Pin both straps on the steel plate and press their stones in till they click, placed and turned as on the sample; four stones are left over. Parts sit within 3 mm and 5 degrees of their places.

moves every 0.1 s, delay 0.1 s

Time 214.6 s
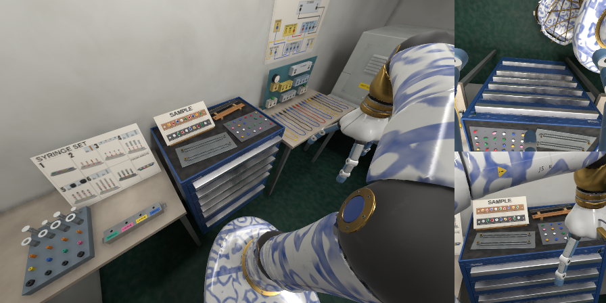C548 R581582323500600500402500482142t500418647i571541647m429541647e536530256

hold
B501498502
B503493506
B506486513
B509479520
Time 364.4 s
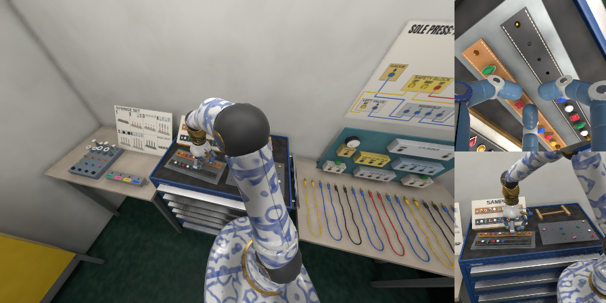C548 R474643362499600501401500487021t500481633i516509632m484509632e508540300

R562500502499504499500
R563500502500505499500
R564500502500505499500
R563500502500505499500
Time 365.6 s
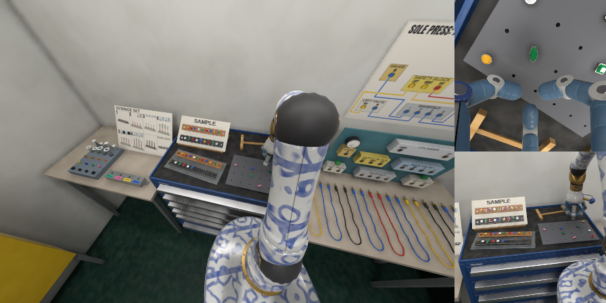C548 R553644366499600500400499507021t500481633i516509633m484509632e533537301

R527513502
R513510501
hold
hold
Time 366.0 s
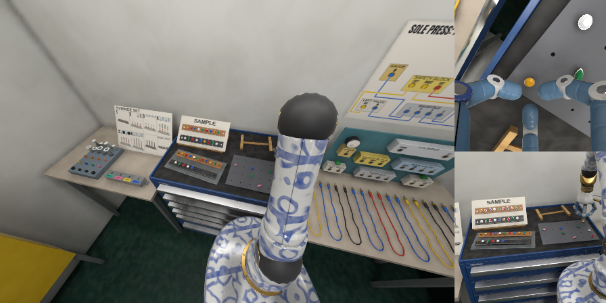C548 R566648367500600500400500509021t500481633i516509633m484509632e536540307

hold
R499507500
R499514499501500500500
R500516499
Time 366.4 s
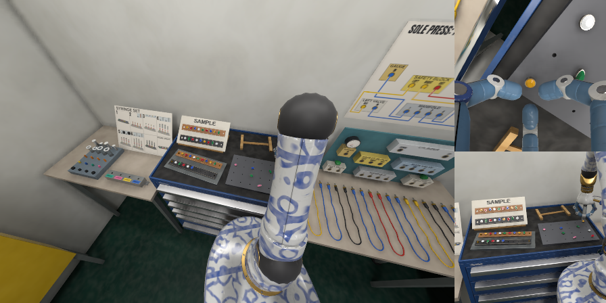C548 R566649367500600500400500509021t500481633i516509633m484509632e536540307

R500513499
R500508500
hold
hold
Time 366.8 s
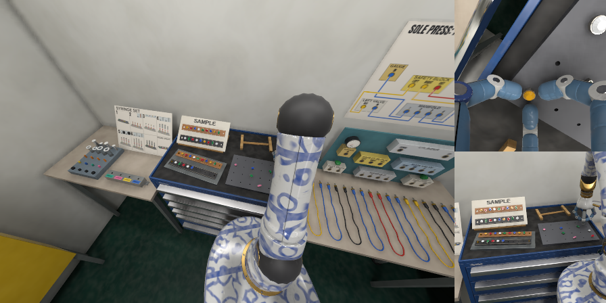C548 R566655367500600500400500509021t500481633i516509633m484509632e537542310

hold
Rt500506500i496498500m504498500
hold
Ri496497500m504498500
Rt500505500i496497500m504497500
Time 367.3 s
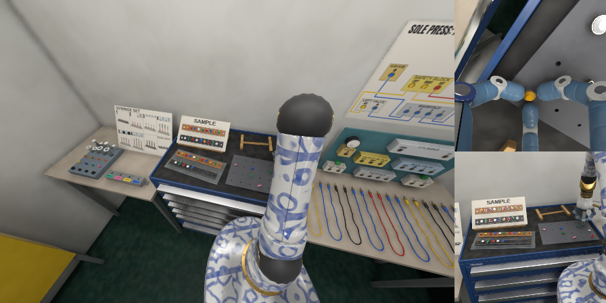C548 R566655367500600501400500509015t500485633i514508633m486508633e537542310

Rt500504500i496497500m504497500
Rt500499500i495498500m504497500
Ri498499500m500500499
Rt500503498i497499497m504498497
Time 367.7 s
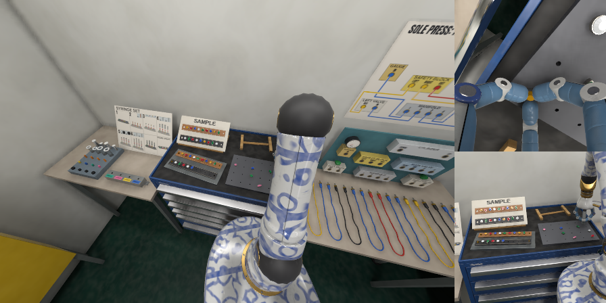C548 R566655367500600501400500509008t500488633i510506633m489506634e537542310

Rt500505498i495498496m506498496
Ri496498497m505498497
R499493500t500504498i496498497m504497497
R497482500t500503498
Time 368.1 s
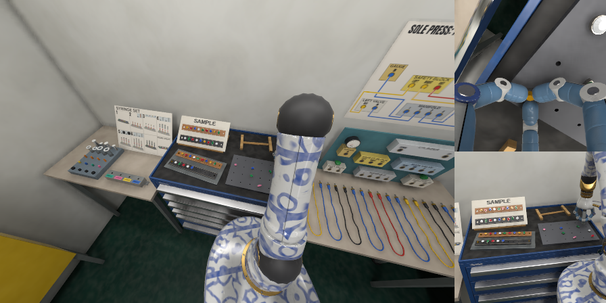C548 R566655367500600501400500509008t500488633i510506633m489507633e537542310

R485472499
R468468498
R452474497m505497497
R442487497t500504497
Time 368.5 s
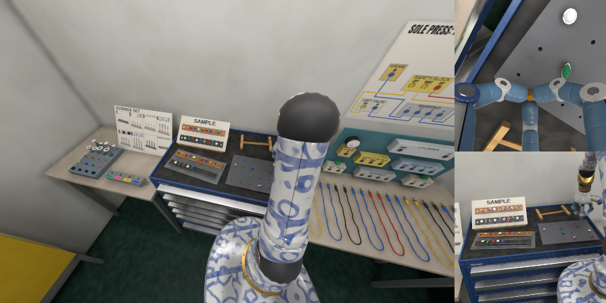C548 R560645366500600501400500509008t500488633i510506633m489506633e534537302

R439497497i495497497m506497496
R438500497
R438500496
R437500496
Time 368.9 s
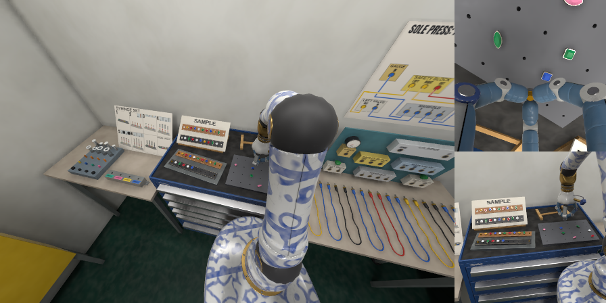C548 R535641364501600501400501509008t500488633i510506633m489506633e528535296

R438500496
R438500497
R438500497e479504502
R438500496e477505503
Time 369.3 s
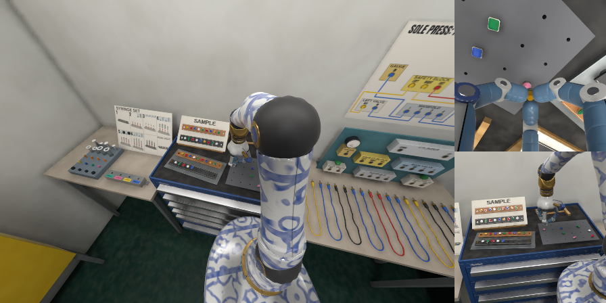C548 R508641362501600501400501509008t500488633i510506633m489507633e521535295

R438500496i496498497m505497497
R439500497i495497496m505496496
R441502497m506496496
R445505497
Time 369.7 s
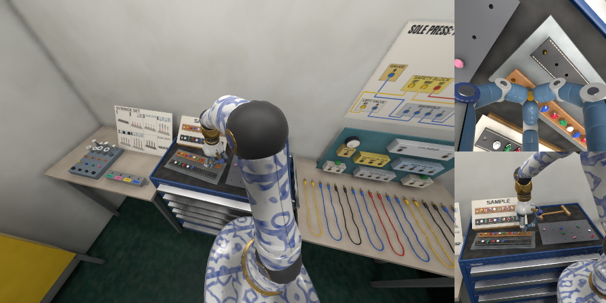C548 R481642360501600500400501509008t500488633i510506633m489507633e511538297

R455510497
R470516498
R484515499
hold
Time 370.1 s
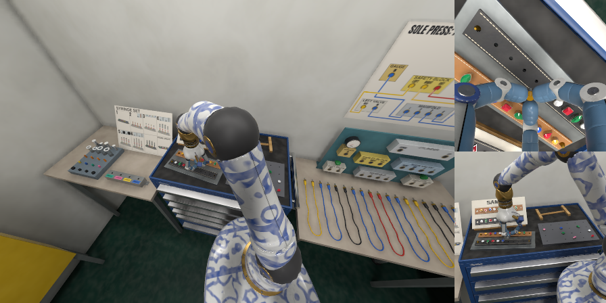C548 R463646359501600500400501509008t500488633i510506633m489506633e502543300

R500501500i496498497m505497496
Rt500503498i497498498m504498497
hold
Rm505497497
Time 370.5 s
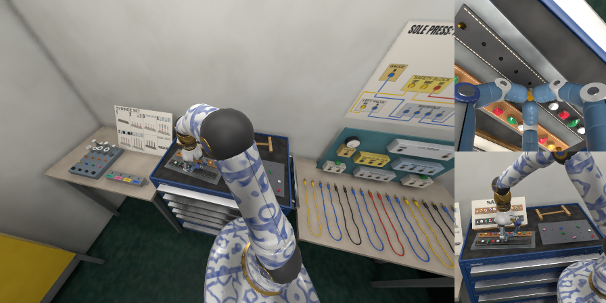C548 R461648359500600500400500509008t500488633i510506633m489506633e501544301

hold
R501500500
hold
hold
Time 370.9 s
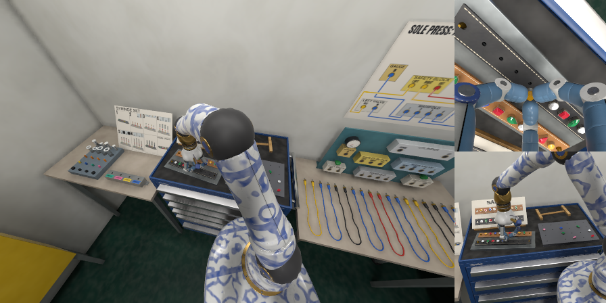C548 R461648359500600501400500509008t500488633i510506633m489506633e501544301

hold
R500504500
R500508500
R500510500
R500508499
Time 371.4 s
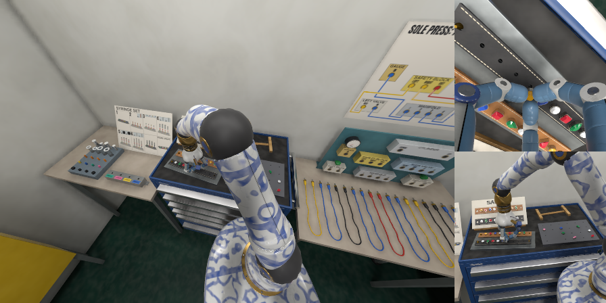C548 R461650359500600500400500509008t500488633i510506633m489506633e501544301

R500505499
hold
hold
hold
R500503500
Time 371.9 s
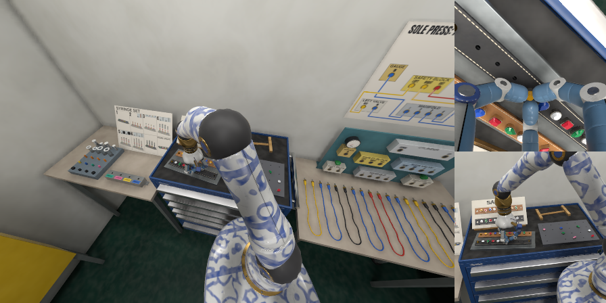C548 R461652359500600500400500509008t500488633i510506633m489506633e500545302

R500508500
R500510500
R500512500t500504498i496499499m505497497
R500511500i496499499m505497497
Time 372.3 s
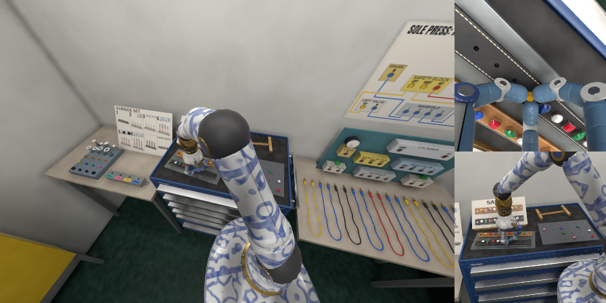C548 R461654359500600501400499509008t500488632i511506632m489506632e499546303

Ri495497498
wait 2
R499505500t500502499i497498499m503498499
R499501500t500500501i499500500m501500500
R500500500t500499500i501500500m499500500
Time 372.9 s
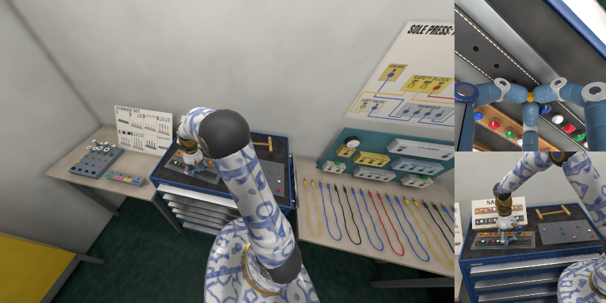C548 R461653359500600501400500509009t500488632i511506632m489507632e499546303

R500499500t500498500i502501500m498501500
Rt500497500i502502500m497502500
R500497500t500495500i504503500m496503500
R504486498499503500500i504503501
R512476496499506500500t500497501m497501501
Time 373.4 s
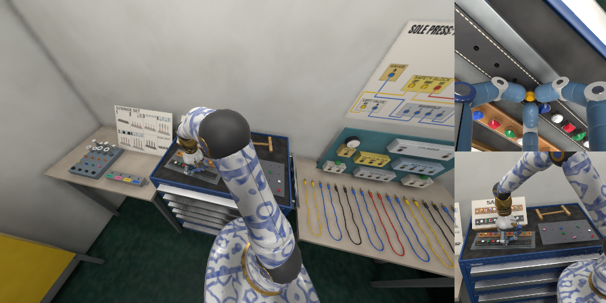C548 R461653359500600500400500509015t500485632i513508632m487508632e500545302

R531477491500513500500t500498501
R550484487500521500500
R559491484500526500500
R562496483500529500500
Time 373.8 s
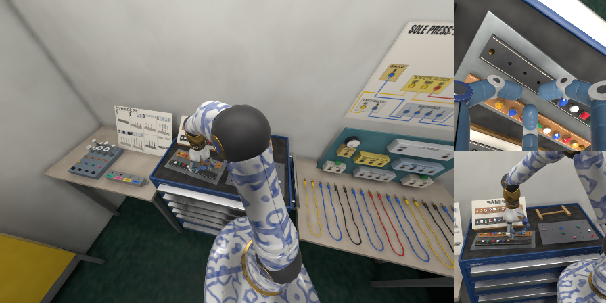C548 R473645356499600500404499527021t500481633i516509632m484509632e508539296

R563500482499531499500
R564500482499533499500
R563500482499533499500
R563500482499533499500
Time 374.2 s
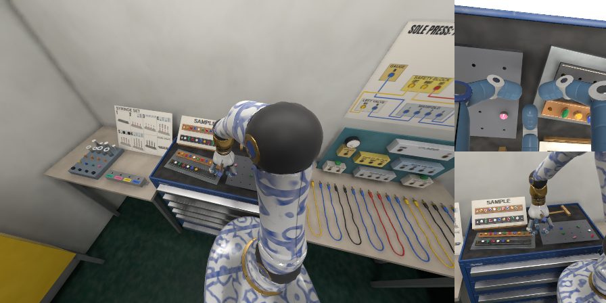C548 R499644349499600501425499566021t500481633i516509632m484509632e521533286

R563500483499533499500
R563501483500533499500
R563501482500532499500
R563500482499530499500
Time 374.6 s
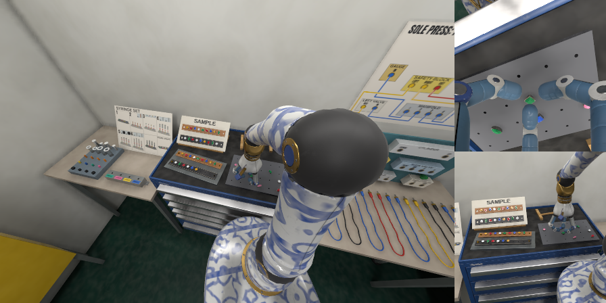C548 R526644342499600501463499593021t500481633i516509632m484509632e531530278

R561502483499527499500
R556505485499523499500
R542510489500516498500
R528513493500510498500
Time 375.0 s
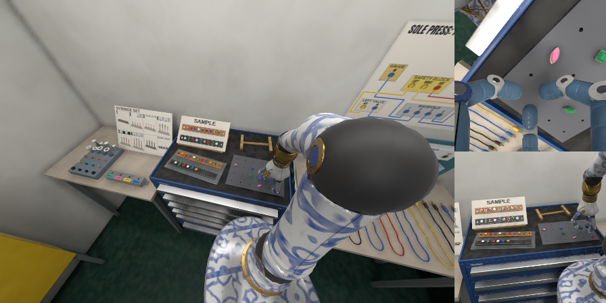C548 R551645335499600500502500600021t500481633i516509632m484509632e536530274

R515510496
hold
hold
hold
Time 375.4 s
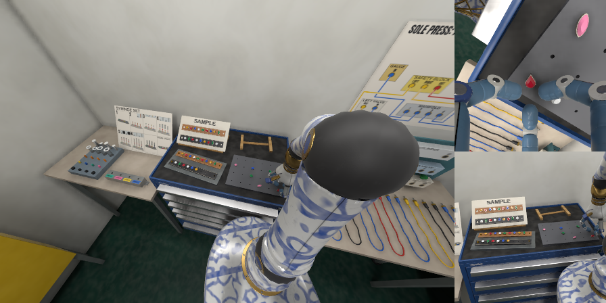C548 R559648333500600501511500599021t500481633i516509632m484509632e536530278

hold
R501500500500501500500
R501504500
R500512501500503500500
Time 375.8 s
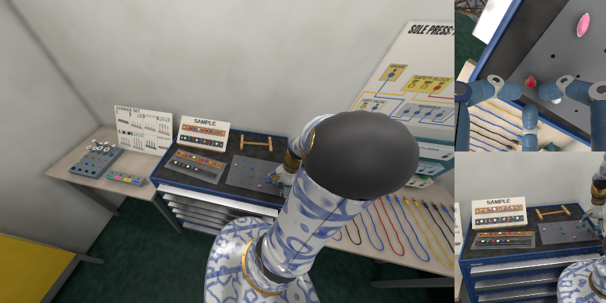C548 R559648333500600501511499599021t500481633i516509632m484509632e536530278

R500516502
R500515502e492504519
R500510500500500500500
hold
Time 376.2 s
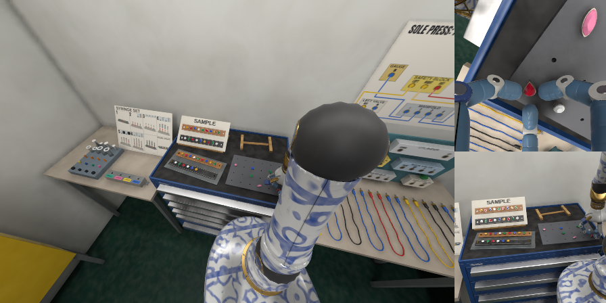C548 R559654333500600500514500599021t500481633i516509632m484509632e533531285

hold
R500500500
hold
Rt500506500i496497500m504498500
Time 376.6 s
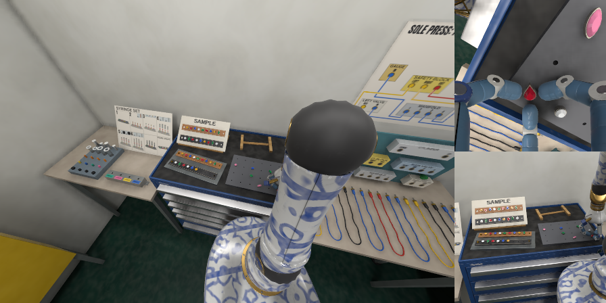C548 R559655333500600500514500599021t500481633i516509632m484509632e532532286

hold
Ri496497500m504498500
Rt500504500i496498500m504498500
Rt500504500i496498500m504498500
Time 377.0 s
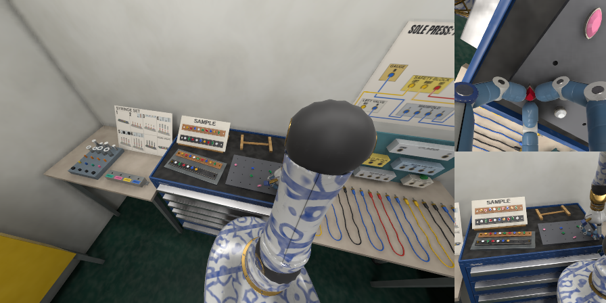C548 R559655333500600500514500599012t500487633i513507633m487507633e532532286

Rt500499500i496498500m504498500
Ri500500499m502499500
Rt500503498i497498497m503498498
Rt500505497i495497496m505498496
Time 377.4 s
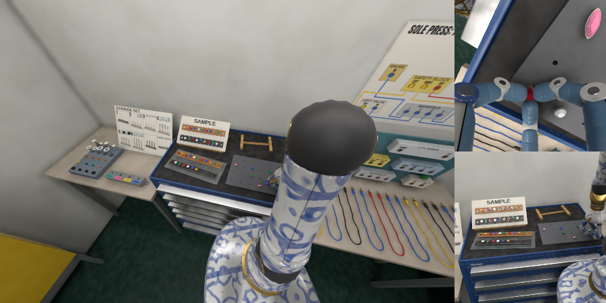C548 R559655334500600500514500599009t500487633i511506633m490506633e533532286

Rt500504499i496498498m503499498
R499493500
R497481501500499500500t500503498m503498497
R485472504500496500500i495497497
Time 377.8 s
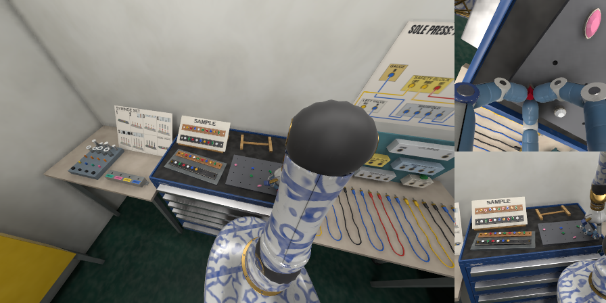C548 R559654333500600500514500599008t500488633i511506633m490506633e533531284

R468469509500491500500t500504497i495497496m504497497
R452475513499487500500
R444488515499485500500
R440497517500484501500
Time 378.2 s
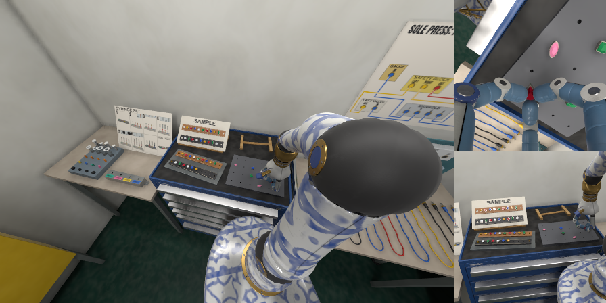C548 R546642337501600500502500600008t500488633i510506633m490506632e536530273

R437500518500484501500
R437500517500483501500
R436500517500482501500
R437500517500482501500
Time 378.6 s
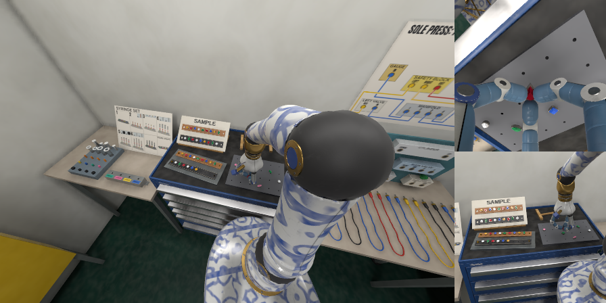C548 R521642343501600500479500598008t500488633i510506633m490506633e529530279

R437501517500482501500
R437501517500482502500
R437501517500483502500
R439502517500485501500
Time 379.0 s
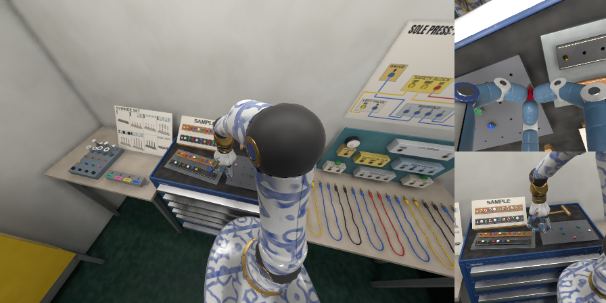C548 R495642350501600500455501589008t500488633i510507633m490506633e518533287

R443506516501487501500e467516518
R454511513501490501500
R468517508500493501500
R483516505500496501500
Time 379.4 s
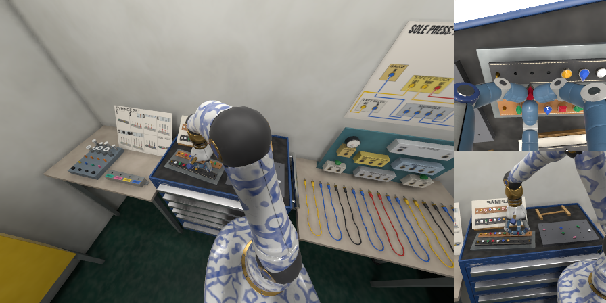C548 R471644356501600500439501579008t500488633i510507633m490506633e505540295

R493509502
hold
R500500500501500501500
hold
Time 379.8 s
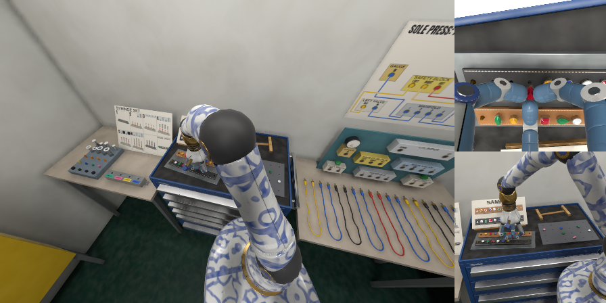C548 R467648357501600500436500577008t500488633i510507633m490506633e501542297

hold
R501504499
R501507499i495496496m505499498
R500509500
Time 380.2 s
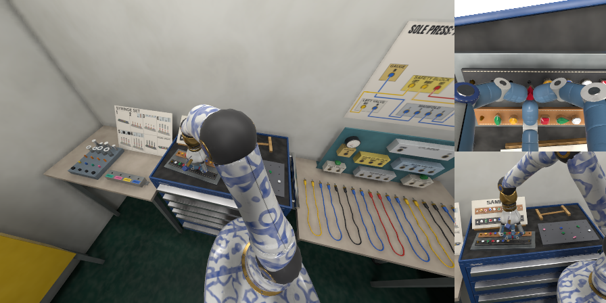C548 R467649357500600500436500577008t500488633i510507633m490506633e501542298

R500509500
Rt500503498i495497497m504498498
R500501500i496497497m503499498
hold
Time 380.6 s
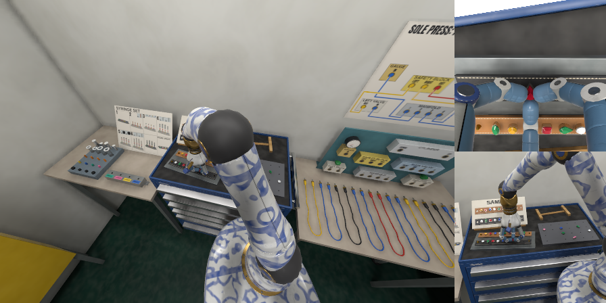C548 R467652357500600500436500577008t500488633i511506633m490506633e500543298

hold
R500504500
R500508500
R500510500
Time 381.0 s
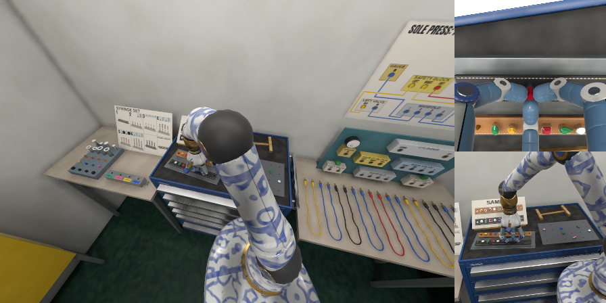C548 R467652357500600501436500577008t500488633i511506633m490506633e500543299

R501512500
R500511500499500500500i495498498m503498499
R500510500t500504499i495497498m504497498
hold
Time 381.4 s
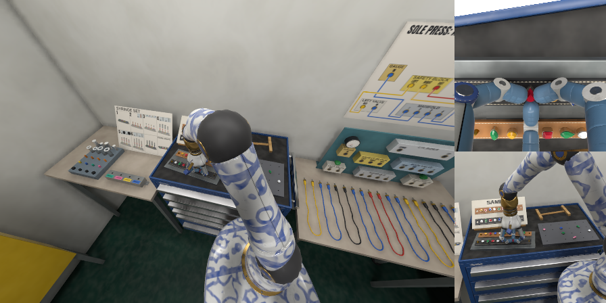C548 R466654358499600501436499577009t500488631i511507631m490507631e499544300

hold
R500505500t500502500i497498499m502498499
R500500500t500500501i499500500m500500501
R500499500t500499500i501500500m499500500
R500499500t500498500i502501500m498501500
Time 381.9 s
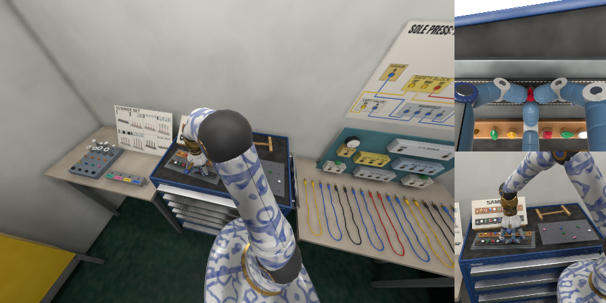C548 R467653357499600500436500577009t500488632i511507631m490507632e500544299

R500499500t500497500i503501500
R501496500t500495500i505503500m495503500
R505486500500501500500t500495501i504502501m495502501
R512477500500504500500t500496501i503502501
R531477500500509500500i502501501m497501501
